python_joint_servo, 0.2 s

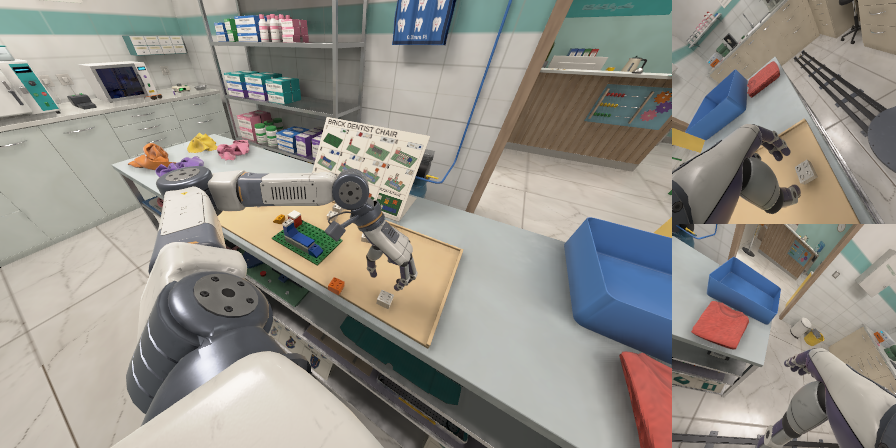R joints -50 79 98 115 94 -100 15, 352 -486 307, 0 0 -100, 100 0 0, 96, tips 15 -12 123, 21 106 124, 4 106 125, -13 107 122, -28 104 102. L joints 52 83 -51 128 104 -60 -28, 398 254 93, 0 0 -100, -39 92 0, 43, tips 15 -18 125, 24 -76 126, 6 -76 125, -10 -40 66, -21 -39 60. Torso joints 655. Base. Head 52 39. Camera 105 67 518, 48 61 -63, 78 -62 0
right.servo_j([-0.875, 1.385, 1.716, 2.011, 1.647, -1.750, 0.261])
right.gripper.move(0.096)
right.move_thumb(0.015, -0.012, 0.123)
right.move_index(0.021, 0.106, 0.124)
right.move_middle(0.004, 0.106, 0.125)
right.move_ring(-0.013, 0.107, 0.122)
right.move_little(-0.028, 0.104, 0.102)
left.servo_j([0.903, 1.446, -0.886, 2.228, 1.808, -1.049, -0.481])
left.gripper.move(0.043)
left.move_thumb(0.015, -0.018, 0.125)
left.move_index(0.024, -0.076, 0.126)
left.move_middle(0.006, -0.076, 0.125)
left.move_ring(-0.010, -0.040, 0.066)
left.move_little(-0.021, -0.039, 0.060)
torso.move(0.655)
base.move(0.000, 0.000, 0.000)
head.move(0.901, 0.682)

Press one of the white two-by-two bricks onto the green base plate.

right.servo_j([-0.874, 1.384, 1.716, 2.013, 1.647, -1.750, 0.261])
left.servo_j([0.894, 1.418, -0.899, 2.235, 1.765, -1.035, -0.448])
left.gripper.move(0.044)
left.move_middle(0.007, -0.076, 0.125)
